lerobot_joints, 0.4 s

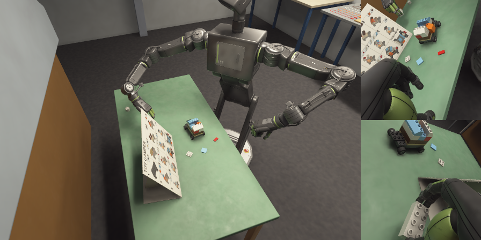R joints 56 59 -71 68 117 -74 -96, 462 -364 839, 1 0 -100, -3 100 0, 57, tips 15 8 125, 24 81 125, 6 81 125, -10 43 56, -22 41 51. L joints 81 82 -95 110 119 -59 -67, 367 301 942, 0 -1 -100, -12 99 0, 25, tips 16 -19 124, 15 -74 125, 6 -44 74, -10 -40 66, -22 -39 59. Torso joints 455. Base. Camera 1169 394 1773, -59 -42 -69, -54 84 -5
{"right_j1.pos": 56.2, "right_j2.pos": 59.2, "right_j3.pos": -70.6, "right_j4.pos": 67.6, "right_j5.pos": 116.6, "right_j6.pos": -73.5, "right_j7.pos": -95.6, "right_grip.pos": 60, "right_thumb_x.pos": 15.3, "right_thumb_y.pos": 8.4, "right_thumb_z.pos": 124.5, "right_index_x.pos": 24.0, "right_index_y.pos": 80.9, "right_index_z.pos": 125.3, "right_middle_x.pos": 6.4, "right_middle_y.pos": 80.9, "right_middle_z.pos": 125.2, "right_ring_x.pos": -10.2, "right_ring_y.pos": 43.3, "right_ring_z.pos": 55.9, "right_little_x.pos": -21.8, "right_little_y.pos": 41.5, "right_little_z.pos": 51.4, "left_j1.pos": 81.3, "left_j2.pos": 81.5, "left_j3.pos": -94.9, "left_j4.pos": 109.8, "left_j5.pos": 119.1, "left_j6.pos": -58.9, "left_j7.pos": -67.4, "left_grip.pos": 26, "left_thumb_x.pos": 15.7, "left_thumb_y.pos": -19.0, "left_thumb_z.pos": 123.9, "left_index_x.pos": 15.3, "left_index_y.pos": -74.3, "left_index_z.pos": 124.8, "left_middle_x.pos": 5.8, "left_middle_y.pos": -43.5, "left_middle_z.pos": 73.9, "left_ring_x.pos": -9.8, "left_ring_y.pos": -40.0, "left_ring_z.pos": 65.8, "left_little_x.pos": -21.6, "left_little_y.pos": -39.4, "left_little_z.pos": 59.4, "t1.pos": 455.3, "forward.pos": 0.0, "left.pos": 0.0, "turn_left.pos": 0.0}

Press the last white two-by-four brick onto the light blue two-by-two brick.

{"right_j1.pos": 56.6, "right_j2.pos": 57.4, "right_j3.pos": -70.7, "right_j4.pos": 64.6, "right_j5.pos": 116.5, "right_j6.pos": -74.4, "right_j7.pos": -96.6, "right_grip.pos": 44, "right_thumb_x.pos": 17.9, "right_thumb_y.pos": 44.1, "right_thumb_z.pos": 117.4, "right_index_x.pos": 22.4, "right_index_y.pos": 62.3, "right_index_z.pos": 122.3, "right_middle_x.pos": 6.2, "right_middle_y.pos": 62.2, "right_middle_z.pos": 120.2, "right_ring_x.pos": -10.3, "right_ring_y.pos": 43.6, "right_ring_z.pos": 55.6, "right_little_x.pos": -21.0, "right_little_y.pos": 40.6, "right_little_z.pos": 52.2, "left_j1.pos": 81.2, "left_j2.pos": 79.9, "left_j3.pos": -94.9, "left_j4.pos": 108.1, "left_j5.pos": 119.4, "left_j6.pos": -59.1, "left_j7.pos": -67.4, "left_grip.pos": 26, "left_thumb_x.pos": 15.6, "left_thumb_y.pos": -18.9, "left_thumb_z.pos": 123.9, "left_index_x.pos": 15.3, "left_index_y.pos": -73.5, "left_index_z.pos": 124.8, "left_middle_x.pos": 5.7, "left_middle_y.pos": -43.9, "left_middle_z.pos": 73.6, "left_ring_x.pos": -9.9, "left_ring_y.pos": -39.9, "left_ring_z.pos": 65.8, "left_little_x.pos": -21.4, "left_little_y.pos": -39.5, "left_little_z.pos": 59.4, "t1.pos": 455.4, "forward.pos": -64.1, "left.pos": 22.5, "turn_left.pos": -0.5}
